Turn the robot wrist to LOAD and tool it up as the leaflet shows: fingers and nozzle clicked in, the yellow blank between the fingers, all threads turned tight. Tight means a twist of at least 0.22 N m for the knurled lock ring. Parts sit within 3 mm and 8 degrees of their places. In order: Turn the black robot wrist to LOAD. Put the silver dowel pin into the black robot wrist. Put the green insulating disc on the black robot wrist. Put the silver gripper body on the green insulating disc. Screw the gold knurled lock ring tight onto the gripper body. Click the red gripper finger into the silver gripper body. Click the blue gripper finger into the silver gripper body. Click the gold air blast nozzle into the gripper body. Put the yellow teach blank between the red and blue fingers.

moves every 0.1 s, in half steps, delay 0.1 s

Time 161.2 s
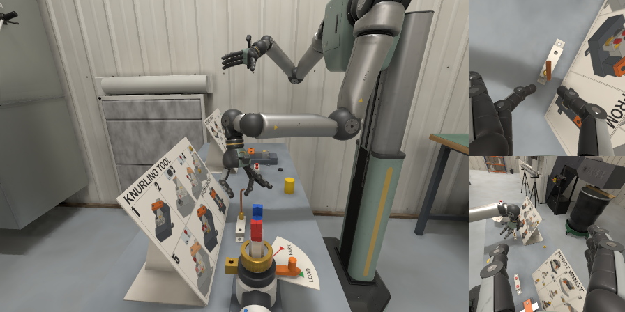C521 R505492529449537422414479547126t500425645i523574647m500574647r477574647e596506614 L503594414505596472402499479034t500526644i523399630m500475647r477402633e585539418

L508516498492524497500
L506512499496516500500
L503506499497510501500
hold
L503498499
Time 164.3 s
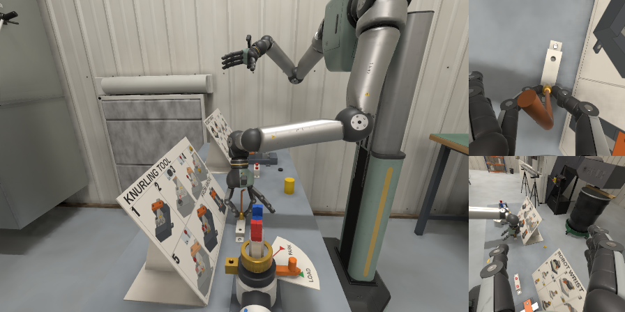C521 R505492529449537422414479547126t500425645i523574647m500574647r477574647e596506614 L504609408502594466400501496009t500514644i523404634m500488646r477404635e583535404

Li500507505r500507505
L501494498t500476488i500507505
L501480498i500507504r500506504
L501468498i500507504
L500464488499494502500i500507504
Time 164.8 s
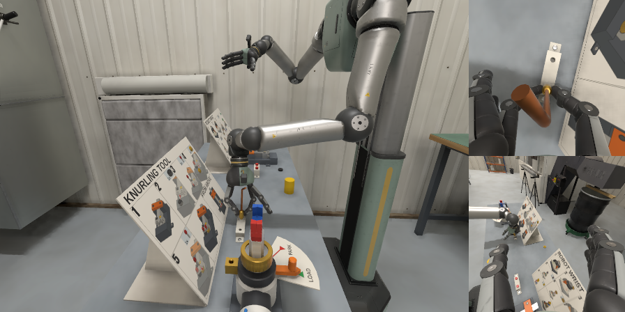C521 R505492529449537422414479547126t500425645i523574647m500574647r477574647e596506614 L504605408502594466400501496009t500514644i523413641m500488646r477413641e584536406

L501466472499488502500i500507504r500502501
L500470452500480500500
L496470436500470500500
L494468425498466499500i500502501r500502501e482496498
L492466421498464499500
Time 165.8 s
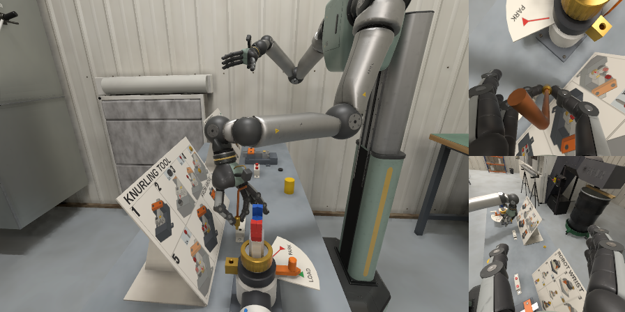C521 R505492529449537422414479547126t500425645i523574647m500574647r477574647e596506614 L499589372520594472418501443009t500514644i523422645m500488646r477418643e573532404

L488470423500464500500
L488470423499464502500i500501500r500502501
L488470426499466502500
L489470429499466502500
L492474435499468502500
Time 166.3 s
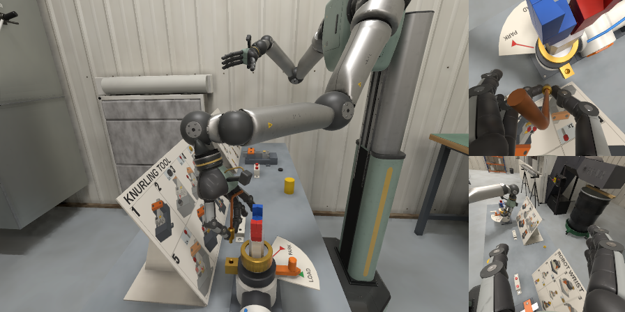C521 R505492529449537422414479547126t500425645i523574647m500574647r477574647e596506614 L495581349528594481444500417009t500514644i523423645m500488646r477419644e561522394

L494480451499476502500
L497484465500484500500
L501490484500492500500
L500492496
hold
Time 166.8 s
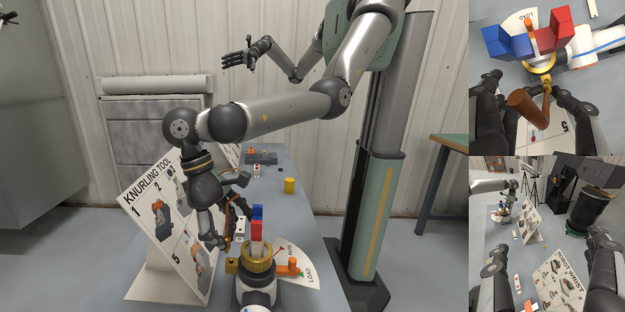C521 R505492529449537422414479547126t500425645i523574647m500574647r477574647e596506614 L494578343530594484453501412009t500514644i523423645m500488646r477419644e557515388

hold
hold
L507508497502500497500
L513516494505498492500
L512518493504498493500
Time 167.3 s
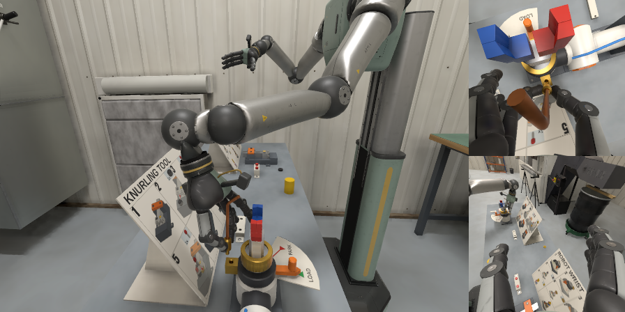C521 R505492529449537422414479547126t500425645i523574647m500574647r477574647e596506614 L495580342533593486454504411009t500514644i523423645m500488646r477419644e555513387

L507518497
L504516500
L503512502500502500500
L503506502
L502502501
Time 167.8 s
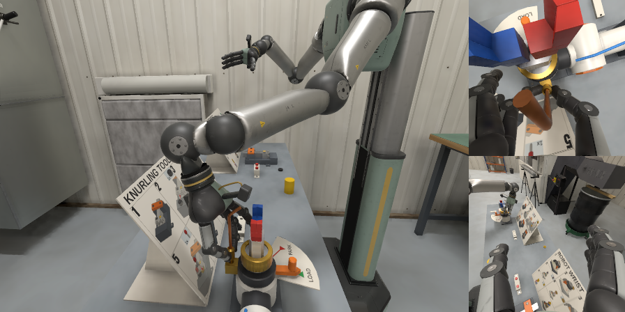C521 R505492529449537422414479547126t500425645i523574647m500574647r477574647e596506614 L496584342535593487453505412009t500514644i523423645m500487646r477419644e554512386

hold
hold
L503510499
L504518500
L506522502
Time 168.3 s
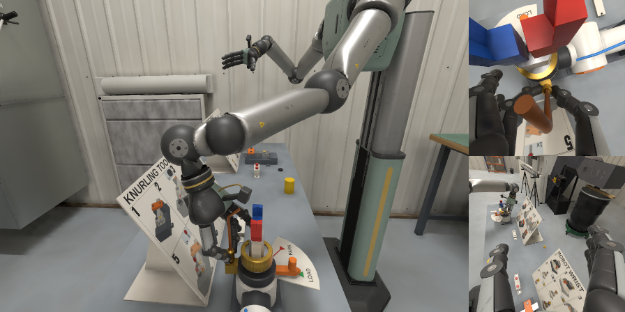C521 R505492529449537422414479547126t500425645i523574647m500574647r477574647e596506614 L496586342535593487453505412009t500514644i523423645m500487646r477419644e554511386

L507522500
L507520500
L506514499
hold
hold
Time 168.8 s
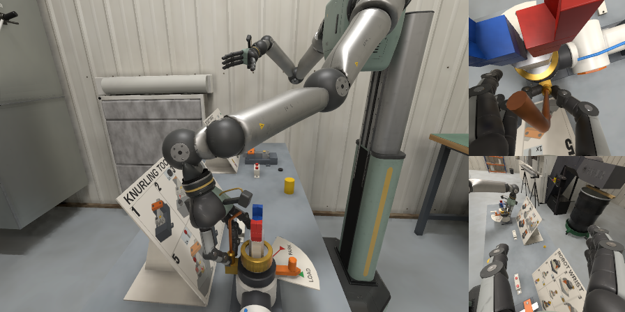C521 R506492529449536422414479547126t500425645i523574647m500574647r477574647e596506614 L496587342534593487453504412009t500514644i523423645m500487646r477419644e553511386

L504504500
L503494502
L502492501
hold
hold
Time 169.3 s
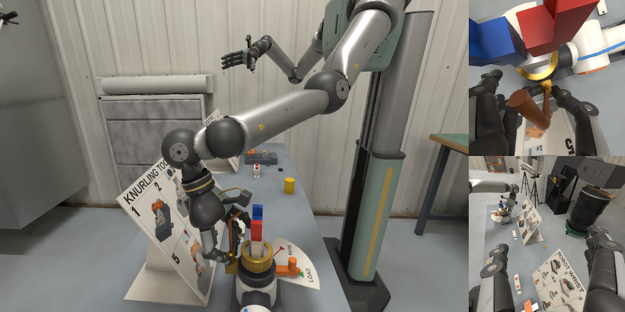C521 R505492528449537422414479547126t500425645i523574647m500574647r477574647e596506614 L496587342535593487453505412009t500514644i523423645m500487646r477419644e554512386

hold
L504496500t500482492m500530484
L502498501t500494498m500511496
L503500502t500501500m500500501
Lm500499500
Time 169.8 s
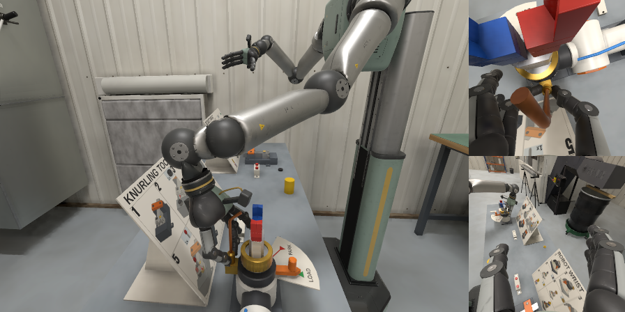C521 R505492529449537422414479547126t500425645i523574647m500574647r477574647e596506614 L496587342534593487453505412012t500515645i523423645m500486647r477419644e554511386

Lt500501499
Lm500500499
Lt500502500i500498499m500497499r500499499
Lt500507500i500491496m500493499r500492495
Lt500508501i500487493r500487492
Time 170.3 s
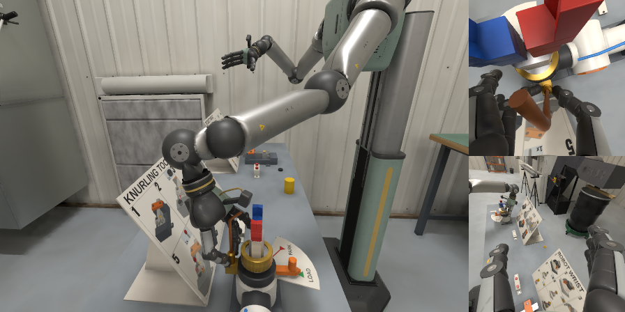C521 R505492529449537422414479547126t500425645i523574647m500574647r477574647e596506614 L496587342534593487453505412022t500520644i523417643m500481646r477415642e554512386

Lt500505500i500483490m500496500r500485490
Lt500501500i500485490r500488491
Lr500491493
Li500494495r500494495
Li500496497r500496497
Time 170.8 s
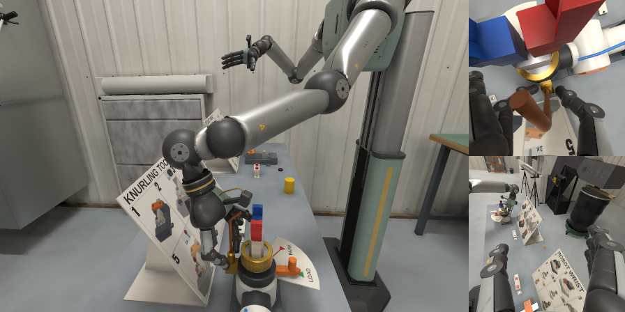C521 R505492529449537422414479547126t500425645i523574647m500574647r477574647e596506614 L496587342534593487453505412027t500523645i523400632m500479646r477400631e554512386

L500488504
L494472506
L488460507
L486452507
L487452509
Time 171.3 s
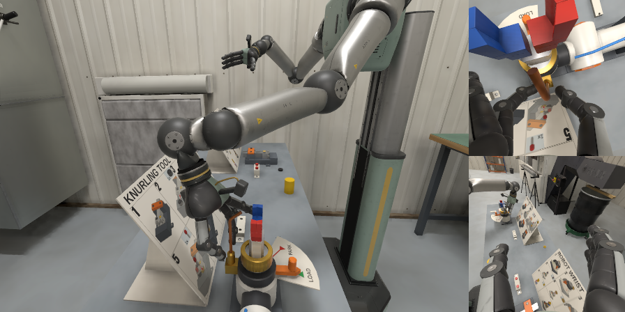C521 R505492529449537422414479547126t500425645i523574647m500574647r477574647e596506614 L493579343534593487453505412027t500523645i523398629m500479646r477397629e553511387

L487454506
L491466506
L498484503
hold
hold
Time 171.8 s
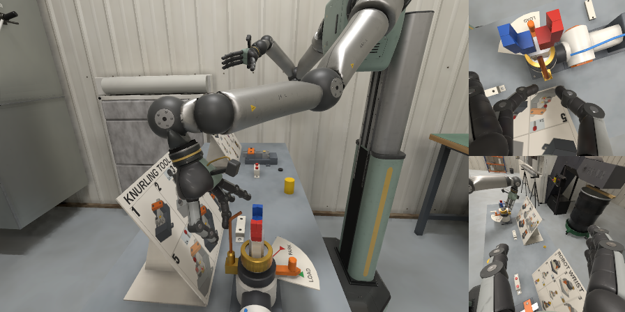C521 R505492529449537422414479547126t500425645i523574647m500574647r477574647e596506614 L491573344534593487453505412027t500523645i523398629m500479646r477397629e551510388

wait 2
L502498501500498500500
L502496501499496502500
L503494499496492502500
L502492497493490503500
L500490496491486503500
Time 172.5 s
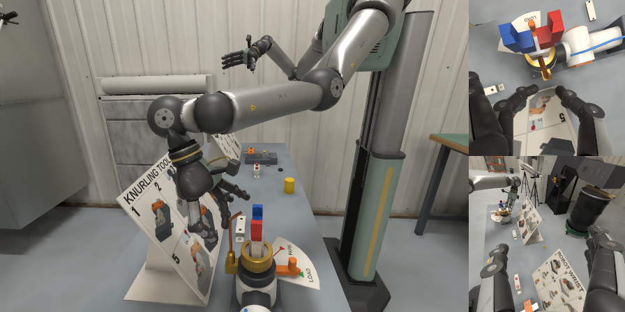C521 R505492529449537422414479547126t500425645i523574647m500574647r477574647e596506614 L490573344534593487457503410027t500523645i523398629m500479646r477397629e551510388

L500490496488482504500
L499488494487478506500
L497486493486476507500
L497484493483472508500
L498482492480468509500
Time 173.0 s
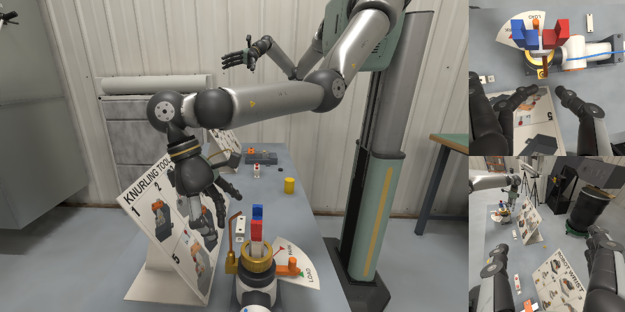C521 R505492529449537422414479547126t500425645i523574647m500574647r477574647e596506614 L489570341532593481479487403027t500523645i523398629m500479646r477397629e553511387

L495480492478466512500
L496480495479464515500
L496478495478460516500
L493476496476458518500
L492476497475456520500
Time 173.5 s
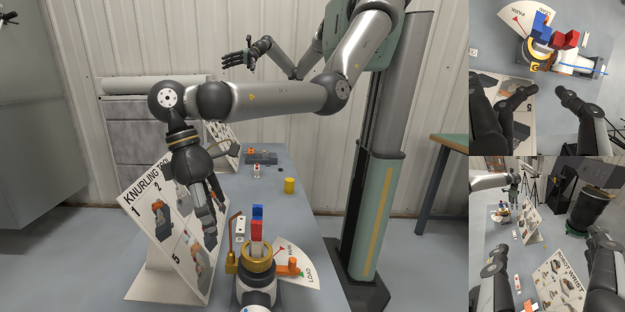C521 R505492529449537422414479547126t500425645i523574647m500574647r477574647e596506614 L487565339528592473514468406027t500523645i523398629m500479646r477397629e556513386

L491476499474456521500
L492474502475454524500
L493474503475452527500e501500498
L491474506476450530500
L489472510476446534500
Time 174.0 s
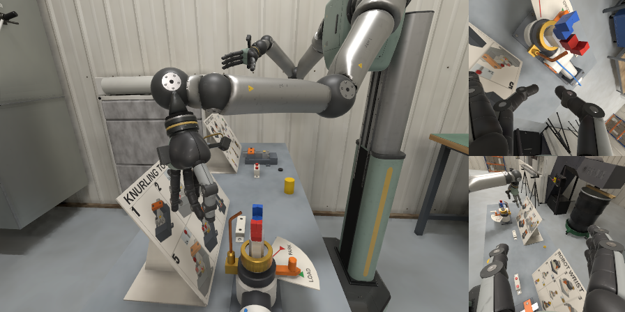C521 R505492529449537422414479547126t500425645i523574647m500574647r477574647e596506614 L484558339522590462559457432027t500523645i523398629m500479646r477397629e558514385

L490472512477446535500
L490474515479448536500
L491474521480446539500
L492476523481448540500e508506498
L491478525482448543500e507506500
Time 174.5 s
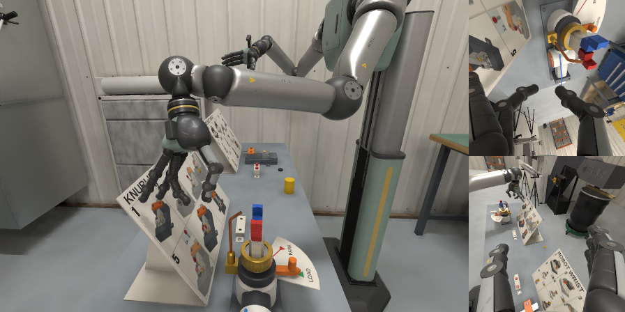C521 R505492529449537422414479547126t500425645i523574647m500574647r477574647e596506614 L480551344512586451597479486027t500523645i523398629m500479646r477397629e562516383

L490476530485448545500e509504497
L494478532487448546500e510504495
L496480536490448548500e512504496
L496482540492450550500e512504496
L497484541496452547500e509504497
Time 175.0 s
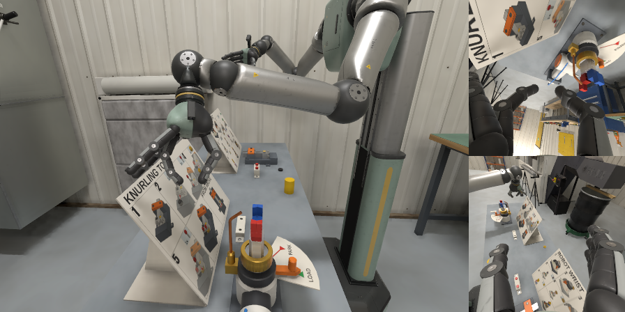C521 R505492529449537422414479547126t500425645i523574647m500574647r477574647e596506614 L478546353500583444591524535027t500523645i523398629m500479646r477397629e566517382

L499486542499452549500e509504497
L501488543500454548500e511504498
L501488546503454547500e509502497
L505490548506456547500e509502497
L507492548508458546500e512504496
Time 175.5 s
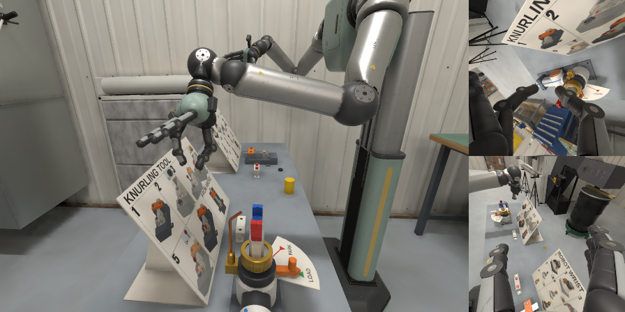C521 R505492529449537422414479547126t500425645i523574647m500574647r477574647e596506614 L477543365488581442548556568027t500523645i523398629m500479646r477397629e570518380

L509494549510458544500e511504498
L510494547511460543500e510504499
L512494548513460542500e511504498
L513496546515462540500e509502497
L514498545517464537500e511502498
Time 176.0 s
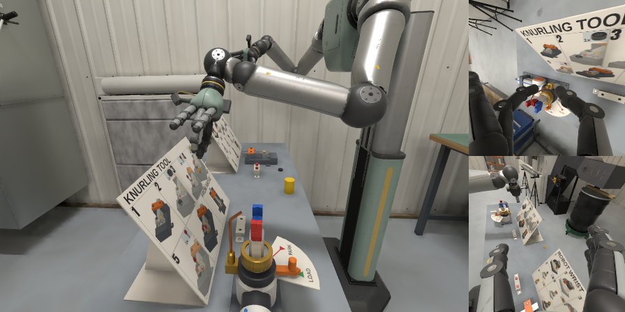C521 R505492529449537422414479547126t500425645i523574647m500574647r477574647e596506614 L479541377478580444499557582027t500523645i523398629m500479646r477397629e574519379

L515498543518466535500e510504499
L515498543517468532500e508504498
L518500542517470530500e508502498
L518500538518472528500e508502498
L518498535517474525500e507504500
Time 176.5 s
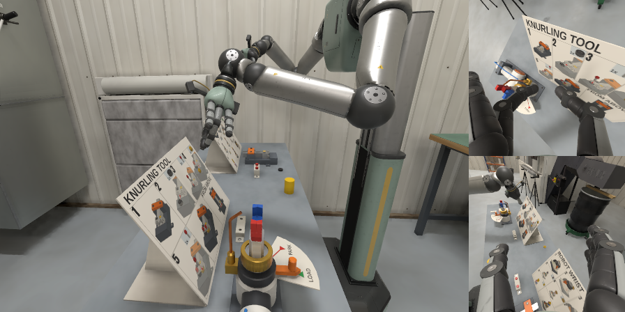C521 R505492529449537422414479547126t500425645i523574647m500574647r477574647e596506614 L483541389469580449458537583027t500523645i523398629m500479646r477397629e577520378

L517500532518476521500
L517500530516478520500
L516500527514480519500
L515498524514482516500
L515498521513484513500
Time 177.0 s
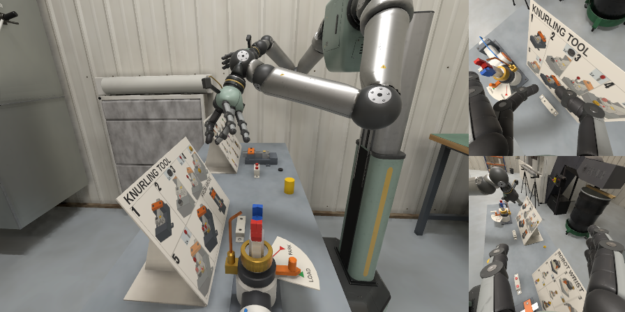C521 R505492529449537422414479547126t500425645i523574647m500574647r477574647e596506614 L487541398464581453435514575027t500523645i523398629m500479646r477397629e579519376

L511500519512486510500
L509500515509488508500e505506508
L509500513507490507500e504506505
L509498508506494506500
L507498504
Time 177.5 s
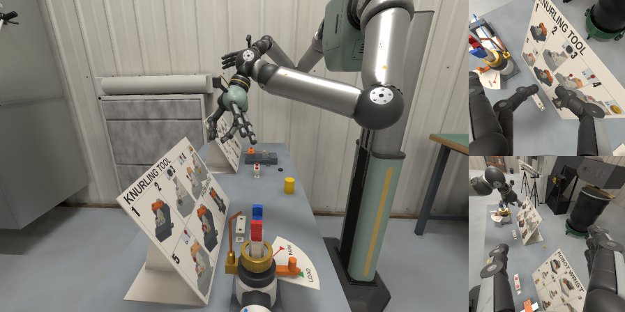C521 R505492529449537422414479547126t500425645i523574647m500574647r477574647e596506614 L490542402462582457426501567027t500523645i523398629m500479646r477397629e580520377

L503498502502498501500
hold
hold
hold
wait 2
L502498497
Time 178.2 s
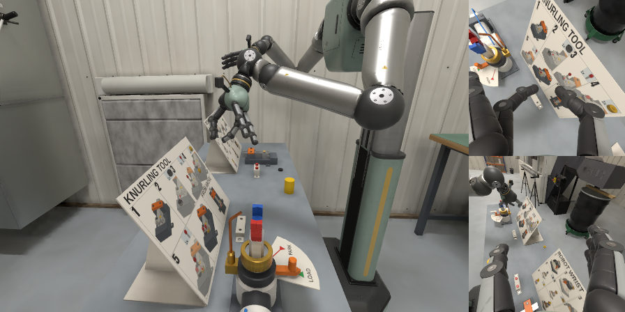C521 R505492529449537422414479547126t500425645i523574647m500574647r477574647e596506614 L490541403462582457425500566027t500523645i523398629m500479646r477397629e580520377

hold
hold
hold
L516518515500510500500t500505500m500496500
L534538532503520499500t500508500m500492500
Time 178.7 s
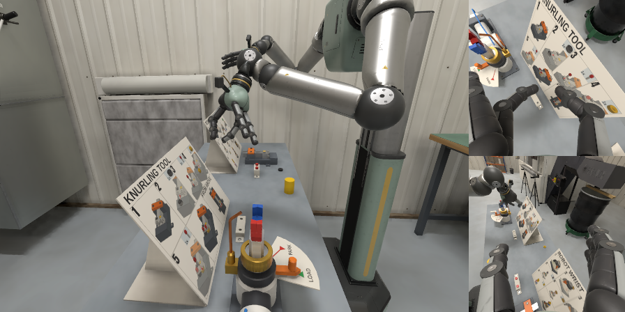C521 R505492529449537422414479547126t500425645i523574647m500574647r477574647e596506614 L491543404461582458427500568028t500523645i523398629m500478646r477397629e582521377

L549552546504526500500t500511500m500489500
L558560554504532500500t500512500m500489500
L563564557504536498500t500512500m500489500
L566564557502536497500t500512500m500488500
L566560552501536498500t500510500
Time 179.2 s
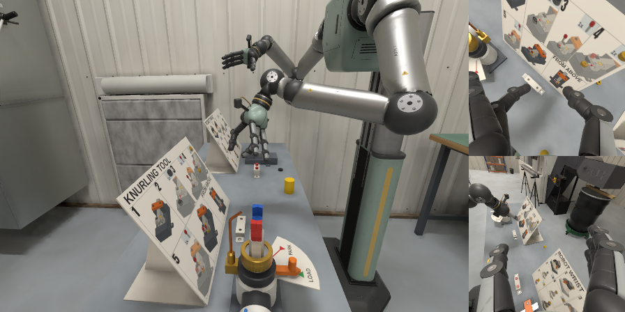C521 R505492529449537422414479547126t500425645i523574647m500574647r477574647e596506614 L508561420451584476453498589063t500541645i523398629m500460646r477398629e600522375

L568556549502538497500
L574552548502538497500
L578550548501536498500
L577548550501534498500e484446444
L581550552500532496500e453452451
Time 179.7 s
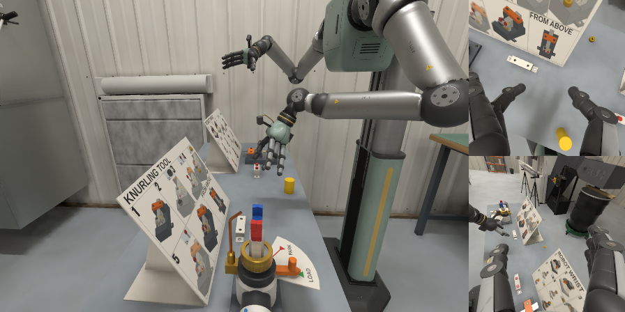C521 R506492529449537422414479547126t500425645i523574647m500574647r477574647e596506614 L528576433448585494486498599071t500545645i523398629m500457646r477398629e610514366

L581550552500528493500e453482481
L583548551498522492500e475514510
L584546554498518492500e496534533
L581544555498514492500e511544543
L578544553499512490500e517544547
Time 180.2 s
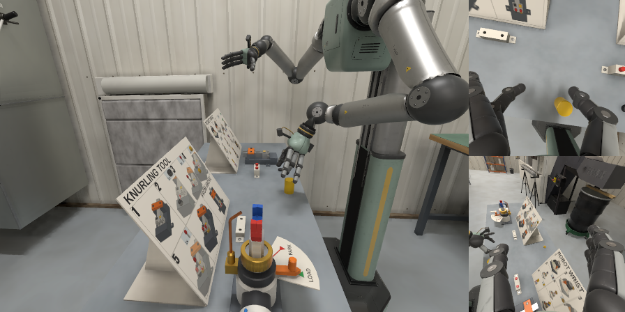C521 R505492529449537422414479547126t500425645i523574647m500574647r477574647e596506614 L551589448455589503505499600071t500546645i523398629m500457646r477398629e605518369

L571540548499512490500e521538545
L553530536497510493500e518528535
L537520524498506496500e512518526
L520510513499502497500e506510513
L508504503
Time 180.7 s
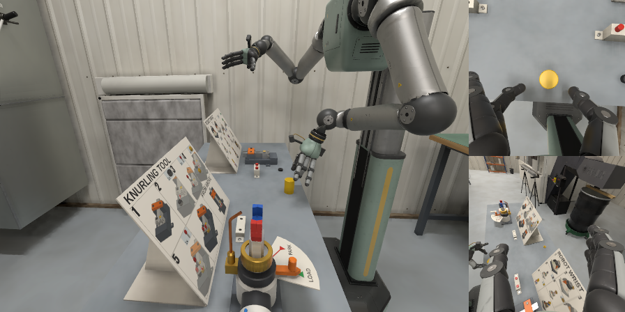C521 R505492529449537422414479547126t500425645i523574647m500574647r477574647e596506614 L561595456459591505511500599071t500546645i523398629m500457646r477398629e609524378

L503500499
hold
hold
hold
L493514500501500498500t500496500m500504500
L486532500t500495500m500505500
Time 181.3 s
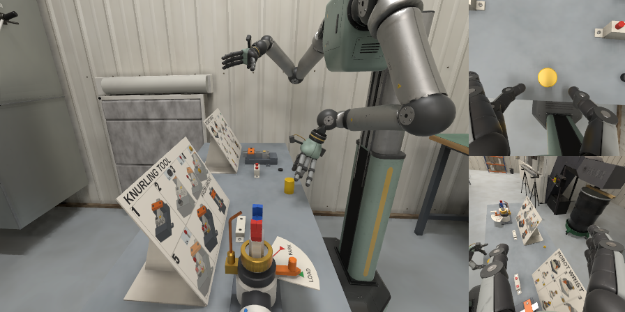C521 R505492529449537422414479547126t500425645i523574647m500574647r477574647e596506614 L561596456460591505511500599070t500545645i523398629m500457646r477398629e609524377

L484538499t500495500m500505500
L487534501t500495500m500505500
L489530502t500495500m500505500
L490524501t500495500m500505500
L496514500t500495500m500505500
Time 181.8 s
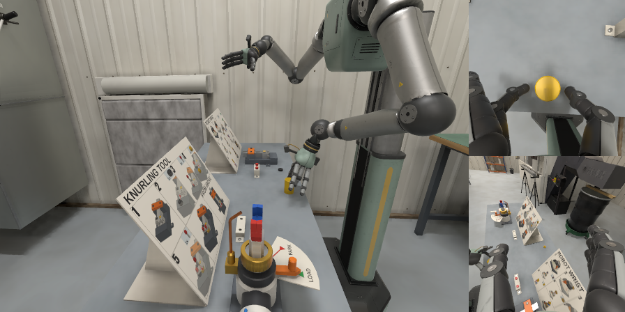C521 R505492529449537422414479547126t500425645i523574647m500574647r477574647e596506614 L556606456460592504511500599054t500537645i523398629m500466646r477398629e609524377

Lt500495500m500505500
Lt500495500m500505500
Lt500495500m500505500
L501498498t500495500m500505500
Lt500495500m500505500
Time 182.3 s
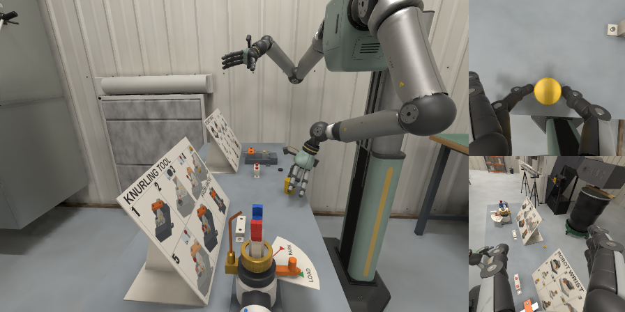C521 R505492529449537422414479547126t500425645i523574647m500574647r477574647e596506614 L556607456460592505511500599040t500531645i523398629m500473646r477398629e609524377

Lt500495500m500505500
Lt500495500m500505500
Lt500497499m500504499
Lt500493498i500503502m500512497r500504503
Lt500488497i500506505m500519494r500506505
Lt500488496i500506505m500519493r500506505
L501496498t500486496i500506505m500520493r500506505
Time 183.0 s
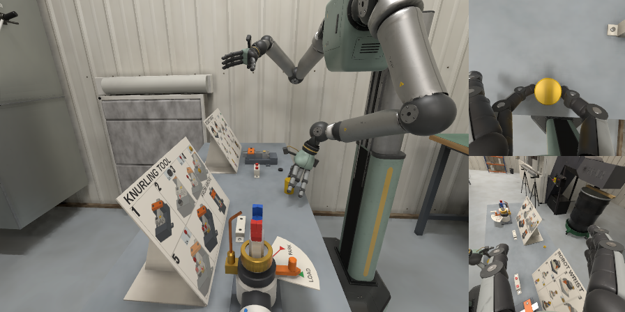C521 R505492529449537422414479547126t500425645i523574647m500574647r477574647e596506614 L556607456460592505511500599034t500528645i523403634m500476646r477403634e609524377

L499480497i500506505r500506505
L497462491501498498500i500507505r500507505e487490487
L485458471499490497500i500507504r500507504
L474464448497482498500
L465462432495476497500i500505503r500505503
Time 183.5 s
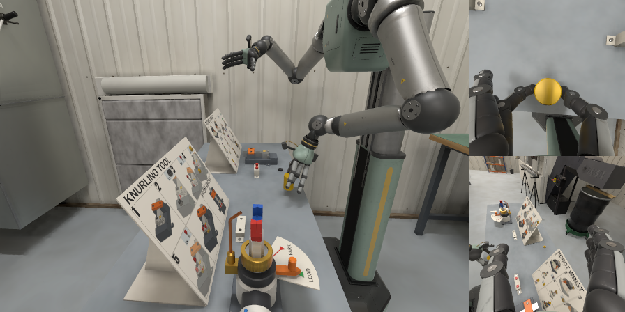C521 R505492529449537422414479547126t500425645i523574647m500574647r477574647e596506614 L553599450461592501504501600034t500528645i523413640m500476646r477413640e607521373

L461460425496472495500i500507504r500507504
L461462427498472496500e559482490
L464464430497476498500e581500519
L462462426497476498500e597522556
L462460416495474497500
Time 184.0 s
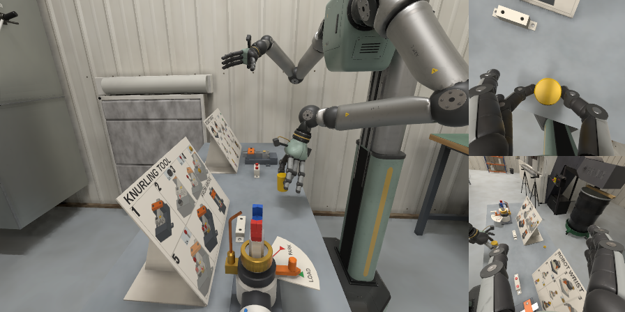C521 R505492529449537422414479547126t500425645i523574647m500574647r477574647e596506614 L541588427467594488477505597034t500528645i523419644m500476646r477419644e626520376

L461458409494474498500
L465458411494474501500i500502500r500502500
L464456408495476504500
L466454405495478504500i500502501r500502501
L471456408495478504500
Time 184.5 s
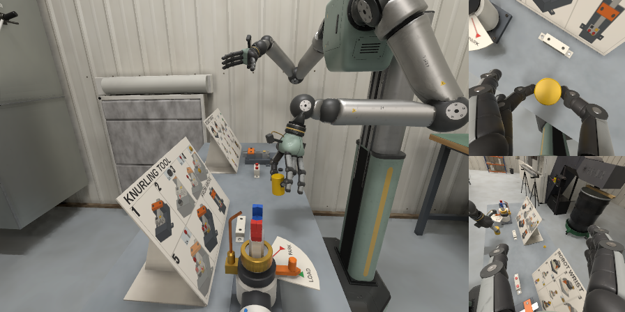C521 R505492529449537422414479547126t500425645i523574647m500574647r477574647e596506614 L532577402471593477456508589034t500528645i523421645m500476646r477421645e638530401

L474454407494478506500
L476452408496480507500
L476450408498480506500
L476448411500480504500
L475446413500480504500e430520509
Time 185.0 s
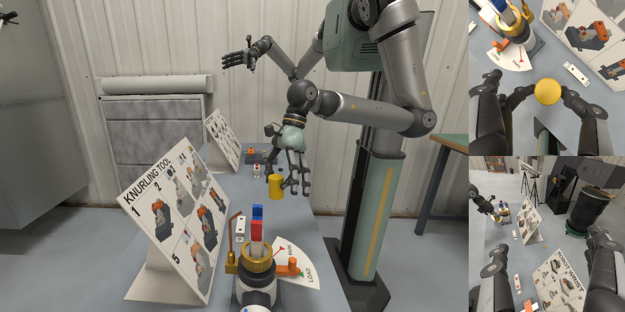C521 R505492529449537422414479547126t500425645i523574647m500574647r477574647e596506614 L526565380472592471441508580034t500528645i523422645m500476646r477422645e627537412

L476444411501478506500e423516501
L477444414501478506500e422510485
L478442417504480505500e421504471
L482444422504482505500e426498464
L485454435504484505500
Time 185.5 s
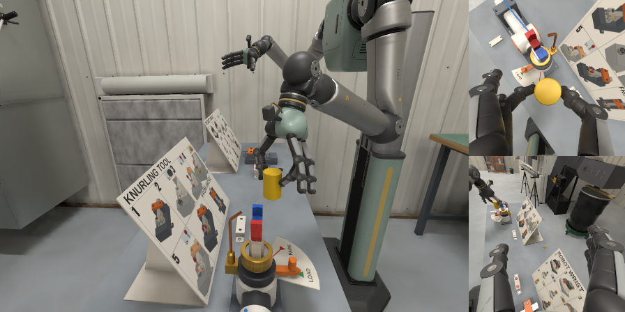C521 R505492529449537422414479547126t500425645i523574647m500574647r477574647e596506614 L519550355474592469425502567034t500528645i523422645m500476646r477422645e605540410

L490466453502488504500
L496478473501492503500
L500488488
hold
hold
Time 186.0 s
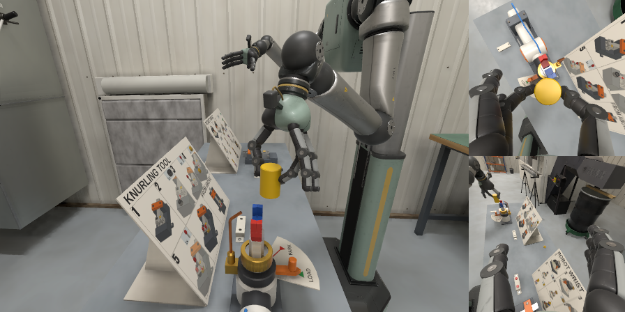C521 R505492529449537422414479547126t500425645i523574647m500574647r477574647e596506614 L517546350474591469422500563034t500528645i523422645m500476646r477422645e598539406

hold
L499500497
L488502482
L477504466501500498500
L473506461
L474508462
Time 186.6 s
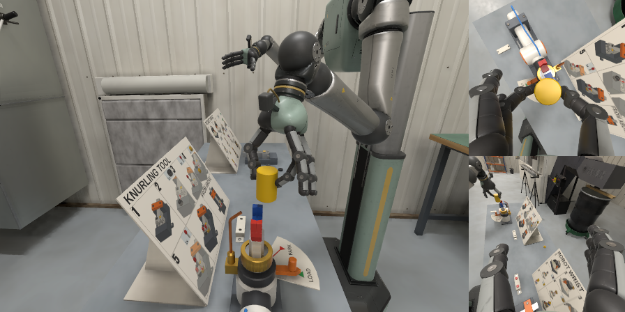C521 R505492529449537422414479547126t500425645i523574647m500574647r477574647e596506614 L513547344475592469422500563034t500528645i523422645m500476646r477422645e593537404

L485512476
L495514490500500500500
L501516498
L502516501
L502510501
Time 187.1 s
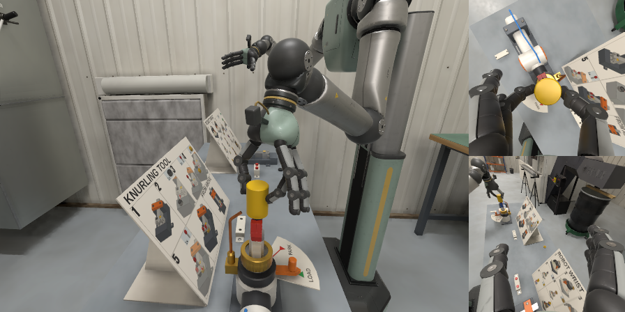C521 R505492529449537422414479547126t500425645i523574647m500574647r477574647e596506614 L510552340476592469422500563034t500528645i523422645m500476646r477422645e590537404

hold
hold
hold
L503506499
L503514499
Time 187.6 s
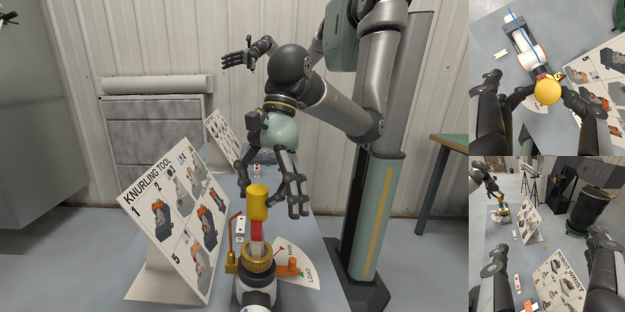C521 R505492529449537422414479547126t500425645i523574647m500574647r477574647e596506614 L510553340475592469422500563034t500528645i523422645m500476646r477422645e591537404

L502518501
L500514500
hold
hold
hold
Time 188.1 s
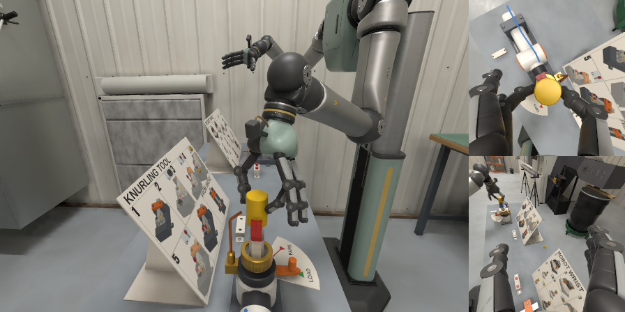C521 R505492529449537422414479547126t500425645i523574647m500574647r477574647e596506614 L510556340475592469422500563034t500528645i523422645m500476646r477422645e591538405

Lt500490498m500515496
L500500500t500497499m500505499
Lt500501500m500500501
Lm500500499
L503500499t500501500m500500499
Lt500501500m500500499
Lt500503500m500498500
